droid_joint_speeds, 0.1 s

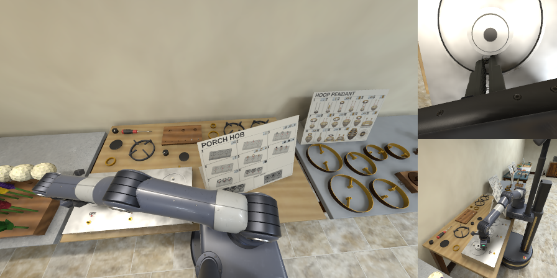R joints -77 82 19 0 79 53, 213 666 79, 0 0 -100, 40 -91 0, 8. Torso joints 581. Base. Camera 13 150 778, 59 -5 -81, -9 -100 0

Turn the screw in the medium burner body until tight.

[0.00, 0.11, -0.22, -0.02, 0.12, 2.22, 0.93, 0.001, 0.000, 0.000, 0.00]
